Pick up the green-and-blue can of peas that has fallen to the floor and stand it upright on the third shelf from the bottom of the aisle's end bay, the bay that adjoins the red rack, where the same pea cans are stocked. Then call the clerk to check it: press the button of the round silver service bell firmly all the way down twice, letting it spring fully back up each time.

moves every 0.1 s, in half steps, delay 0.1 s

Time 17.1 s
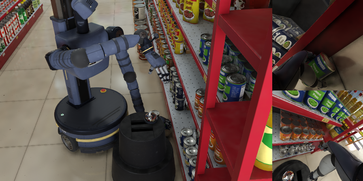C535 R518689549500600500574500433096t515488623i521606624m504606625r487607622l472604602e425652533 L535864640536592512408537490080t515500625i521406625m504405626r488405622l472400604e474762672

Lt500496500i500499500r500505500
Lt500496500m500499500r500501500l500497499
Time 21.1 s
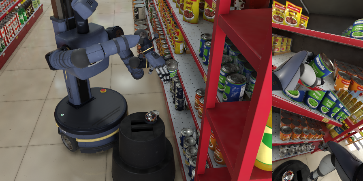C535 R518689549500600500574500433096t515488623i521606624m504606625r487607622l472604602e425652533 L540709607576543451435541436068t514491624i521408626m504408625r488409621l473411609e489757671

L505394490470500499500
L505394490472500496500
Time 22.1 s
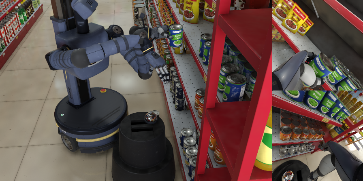C535 R518689549500600500574500433096t515488623i521606624m504606625r487607622l472604602e425652533 L543653600576510436436502423068t514491624i521408626m504408625r487408621l472410609e502728627

hold
Ll500502501
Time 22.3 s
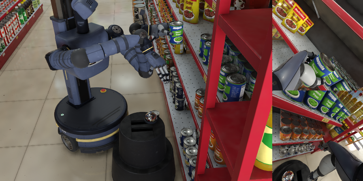C535 R518689549500600500574500433096t515488623i521606624m504606625r487607622l472604602e425652533 L544650600576508436436500423068t514491624i521408626m504407625r487408621l472409609e503725625

hold
L522498502
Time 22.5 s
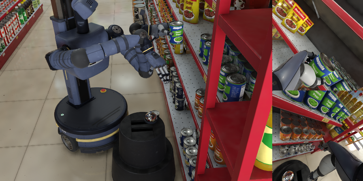C535 R518689549500600500574500433096t515488623i521606624m504606625r487607622l472604602e425652533 L544650600576508436436500423068t514491624i521408626m504407625r487408621l472410609e503725625

L556500503
L585502503t503465493l500499500
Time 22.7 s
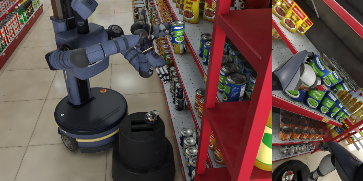C535 R518689549500600500574500433096t515488623i521606624m504606625r487607622l472604602e425652533 L547650600576508436436500423068t514491624i521408626m504408625r487408621l472411609e503725626

L597500504
L597500504
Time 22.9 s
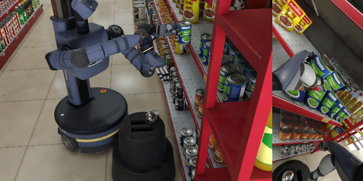C535 R518689549500600500574500433096t515488623i521606624m504606625r487607622l472604602e425652533 L558651600576508436436500423068t514491624i521408626m504408625r487408621l472410609e505726629

L591500504t504465493l500501500
L577502505l500502501
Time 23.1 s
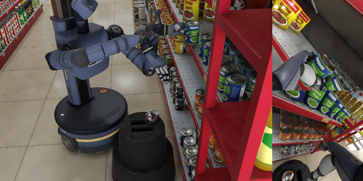C535 R518689549500600500574500433096t515488623i521606624m504606625r487607622l472604602e425652533 L568651601576509436436500423068t514491624i521408626m504407625r487408621l472409609e508726632

L559508505502500500500
L534514503
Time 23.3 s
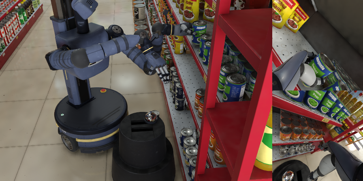C535 R518689549500600500574500433096t515488623i521606624m504606625r487607622l472604602e425652533 L576652601576509436436500423068t515491625i521408626m504408625r487408621l472410609e510725634

L514520501
L502520500
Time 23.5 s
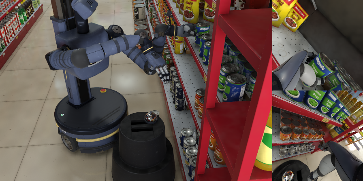C535 R518689549500600500574500433096t515488623i521606624m504606625r487607622l472604602e425652533 L579654601576509436436500424068t515491625i521408626m504408625r487408621l472410609e511726636

L500520500
L498512502
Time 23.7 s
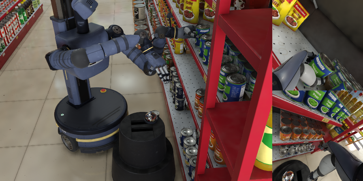C535 R518689549500600500574500433096t515488623i521606624m504606625r487607622l472604602e425652533 L580657601576509436436501424068t515491625i521408626m504408625r487408621l472410609e510728637

L498504500
hold
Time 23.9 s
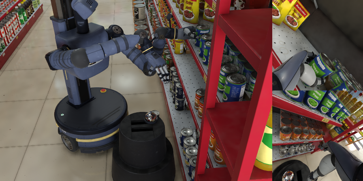C535 R518689549500600500574500433096t515488623i521606624m504606625r487607622l472604602e425652533 L580658601576509436436501424068t516491625i521408626m504408625r487409621l472410609e509729637

L500502500
L500504500t502468495i500516500m500509500l500501500
Lt500485499i500507500m500504500r500502500
Lt499500500i500499500m500499500r500499500l500499500
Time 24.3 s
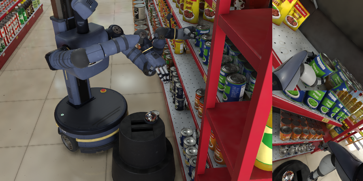C535 R518689549500600500574500433096t515488623i521606624m504606625r487607622l472604602e425652533 L580658601576509436436501424068t516491625i521408626m504408625r488409621l473410609e509729637

Lt500502500i500498500m500498500r500498500l500498500
L500502500t500503500i500497500m500497500r500497500l500497499
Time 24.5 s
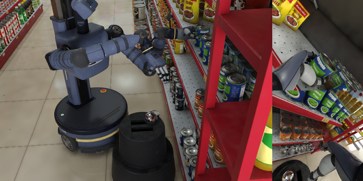C535 R518689549500600500574500433096t515488623i521606624m504606625r487607622l472604602e425652533 L580658601576509436436501423071t516493625i522407625m504407625r488408621l473410609e509729638

Lt500503500i500497500m500496500r500496500l500497499
Lt499513499i499493500m500491500r500492500l499493497
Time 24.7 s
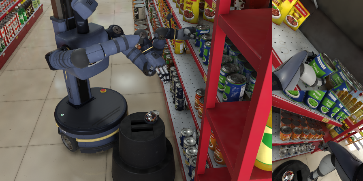C535 R518689549500600500574500433096t515488623i521606624m504606625r487607622l472604602e425652533 L580658601576509436436501423074t516494625i522405625m504405625r488407621l473409609e509729637

Lt499516499i499493500m500489500r500491500l500491496
Lt499512500i499495500m500492500l500493497
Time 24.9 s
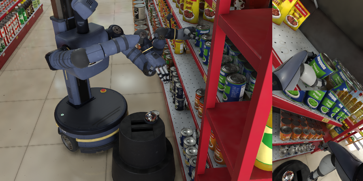C535 R518689549500600500574500433096t515488623i521606624m504606625r487607622l472604602e425652533 L580658601576509436436501423087t516501624i521400626m504399626r488401621l473406607e509729637

Li500497500m500499500l499494497
Li500501500m500503500e504500506
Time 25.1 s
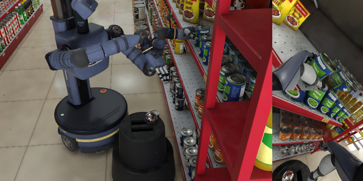C535 R518689549500600500574500433096t515488623i521606624m504606625r487607622l472604602e425652533 L580658601576509436436501423096t515510624i521397625m504394626r488397621l473401605e509729637

L485496511e514500523
L466492529e519500533
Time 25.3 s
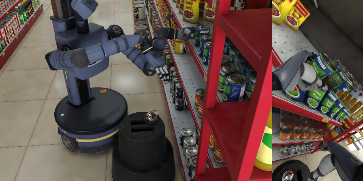C535 R518689549500600500574500433096t515488623i521606624m504606625r487607622l472604602e425652533 L579658601576509436436501423096t515509624i521397625m504396625r488396621l472400605e509729638

L449488540e512504525
L438488544500500500500
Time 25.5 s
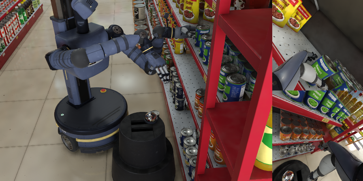C535 R518689549500600500574500433096t515488623i521606624m504606625r487607622l472604602e425652533 L575657605576509436436501423096t515509624i521398625m504397625r488396621l472400605e511729641

L429488540
L425486533
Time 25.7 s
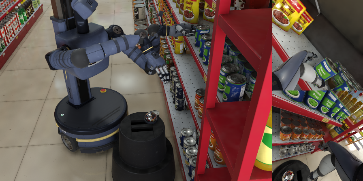C535 R518689549500600500574500433096t515488623i521606624m504606625r487607622l472604602e425652533 L567656610576509436436501423096t515509624i521398625m504397625r488396621l472400605e512730643

L420486523l500498499
L417488515e487490465
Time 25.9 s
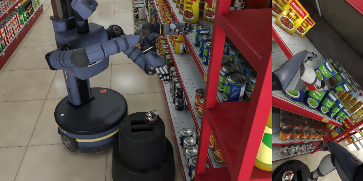C535 R518689549500600500574500433096t515488623i521606624m504606625r487607622l472604602e425652533 L559654613576509436436501423096t515509624i521398625m504397625r488396621l472400605e511730642

L425490511
L434492508
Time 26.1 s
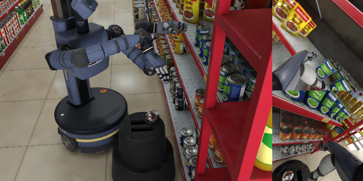C535 R518689549500600500574500433096t515488623i521606624m504606625r487607622l472604602e425652533 L550653615576509436436501423096t515509624i521398625m504397626r488396621l472398604e510729638

L458494504
L484496501
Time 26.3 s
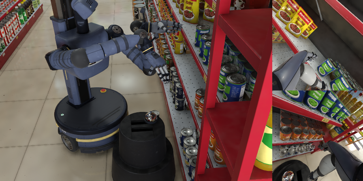C535 R518689549500600500574500433096t515488623i521606624m504606625r487607622l472604602e425652533 L543652616576509436436501423096t515509624i521398625m504397626r488396621l472398604e509727635

hold
hold
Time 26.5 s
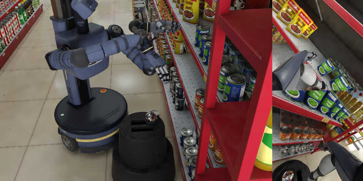C535 R518689549500600500574500433096t515488623i521606624m504606625r487607622l472604602e425652533 L542652616576509436436501423096t515509624i521398625m504397626r488396621l472398604e509726634

hold
Rt509505502i500504498m500501500
Rt540529500i501512494m500511498r500505499l500501499
Rt559560485i504528483m500526493r498515494l497504497
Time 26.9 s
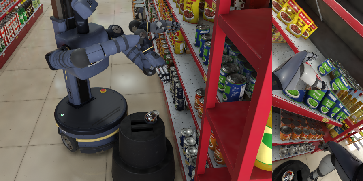C535 R518689549500600500574500433096t517489623i521606624m504606625r487607622l472604602e425652533 L542652616576509436436501423096t515509624i521398625m504397626r488396621l472398604e509726634

Rt548584465i505536474m500535486r497524488l493512491
Rt506588453i505529476m501530483r496526484l489518485
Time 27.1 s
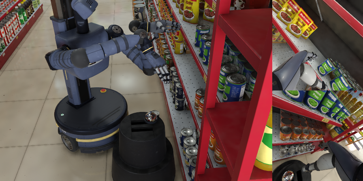C535 R518689549500600500574500433094t541503625i521610622m504613625r487610621l472604602e425652533 L542652616576509436436501423096t515509624i521398625m504397626r488396621l472398604e509726634

Rt482561464i502513487m501518488l491516485
Rt483527483i501503496m500511490l494510488
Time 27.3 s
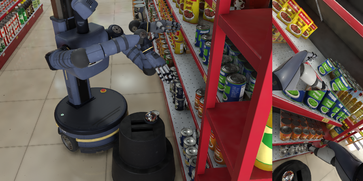C535 R518689549500600500574500433053t580573592i526639602m504642613r485631611l466614595e425652533 L543652616576509436436501423096t515509624i521398625m504397626r488396621l472398604e509726634

Rt491506498i498495505m500502498l498503496
Rt496492507i493473520m499470517r500486509l499500500
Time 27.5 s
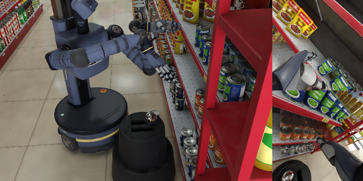C535 R518689549500600500574500433030t562600576i526640601m505650606r483638605l461622587e425652533 L542652616576509436436501423096t515509624i521398625m504397626r488396621l472398604e509726634

Rt490478512i490442526m499423516r502446516l503471516
Rt481465510i493427518m501401479r506411490l512432508
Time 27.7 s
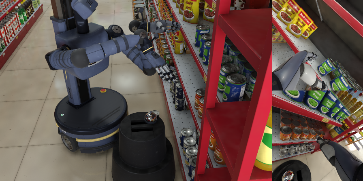C535 R518689549500600500574500433028t561600577i525636605m504650606r483638605l461621587e425652533 L542652616576509436436501423096t515509624i521398625m504397626r488396621l472398604e509726634

Rt470456499i498437504m503427451r506422457l516422478
Rt473465495r500457450l512448460
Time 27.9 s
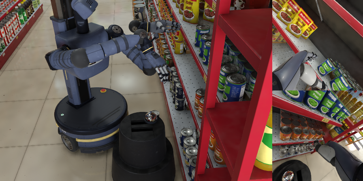C535 R518689549500600500574500433000t550581588i516584629m504575620r490583619l466590604e425652533 L542652616576509436436501423096t515509624i521398625m504397626r488396621l472398604e509726634

Rt483478494r500489468l507483466
Rl503498487
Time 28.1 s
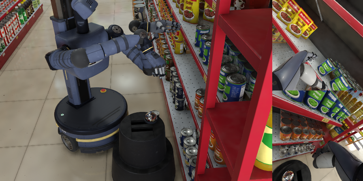C535 R518689549500600500574500433000t531555585i517553626m506544579r488542578l475540576e425652533 L542652616576509436436501423096t515509624i521398625m504397626r488396621l472398604e509726634

Rt497498498i500497499r501500496l501500495
R493520507498502496500t498498499i500497499l500501497
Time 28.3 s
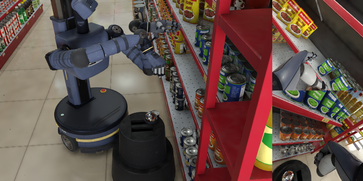C535 R518689549500600500574500433000t524546582i517551626m506544575r489540568l478538563e425652533 L542652616576509436436501423096t515509624i521398625m504397626r488396621l472398604e509726634

R481548516493506491500t499499499
R472570524491508487500t498499499
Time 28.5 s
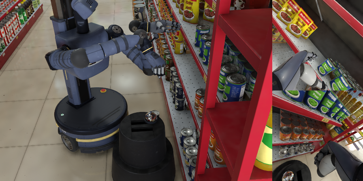C535 R517691550501600499573499432000t523545582i517549625m506544575r490540567l478538561e425652533 L543652616576509436436501423096t515509624i521398625m504397626r488396621l472398604e509726634

R468582529489510485500
R468590529489510485500
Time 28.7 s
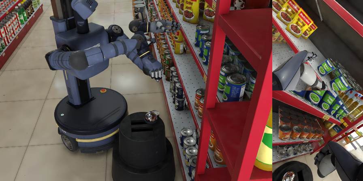C535 R514698552506600495571492430000t522544581i517548625m506544575r490540567l478539560e423654531 L542652616576509436436501423096t515509624i521398625m504397626r488396621l472398604e509726634

R470594529489510485500
R474594528491510485500
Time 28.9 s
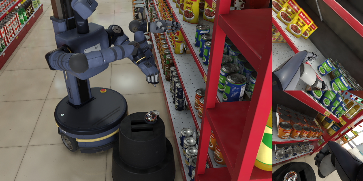C535 R511708555512599491568485428000t521544581i517548625m506544575r490540567l478539560e423657529 L542652616576509436436501423096t515509624i521398625m504397626r488396621l472398604e509726634

R478596528491510487500
R482596526493508489500
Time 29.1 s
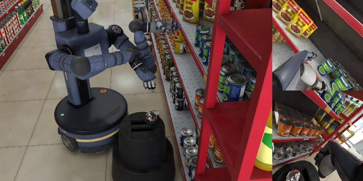C535 R508719558518597486564478426000t521544581i517548625m506544575r490540567l478539560e425661529 L542652616576509436436501423096t515509624i521398625m504397626r488396621l472398604e509726634

R486596525495508488500
R488588523495506490500
